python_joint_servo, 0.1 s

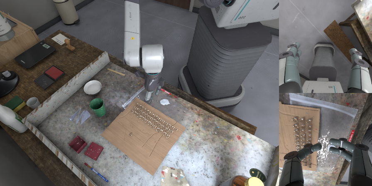R joints 31 117 -39 98 -65 63 27, 458 -596 798, 0 -1 -100, -80 59 -1, 17, tips 0 -17 130, 12 17 131, -12 16 130. L joints 118 15 -71 77 -85 113 -25, 565 -7 1028, 0 0 -100, 0 -100 0, 126, tips 0 75 145, 12 -74 147, -12 -74 147. Torso joints 109. Camera 891 -674 1428, -59 3 -80, 14 99 -7
right.servo_j([0.533, 2.047, -0.673, 1.715, -1.134, 1.104, 0.468])
right.gripper.move(0.017)
right.move_thumb(0.000, -0.017, 0.130)
right.move_index(0.012, 0.017, 0.131)
right.move_middle(-0.012, 0.016, 0.130)
left.servo_j([2.067, 0.262, -1.236, 1.346, -1.486, 1.976, -0.441])
left.gripper.move(0.126)
left.move_thumb(0.000, 0.075, 0.145)
left.move_index(0.012, -0.074, 0.147)
left.move_middle(-0.012, -0.074, 0.147)
torso.move(0.109)

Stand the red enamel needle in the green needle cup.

right.servo_j([0.625, 2.162, -0.813, 1.894, -1.103, 1.017, 0.593])
right.move_thumb(0.000, -0.018, 0.129)
right.move_index(0.012, 0.016, 0.131)
left.servo_j([2.068, 0.261, -1.236, 1.345, -1.487, 1.975, -0.442])
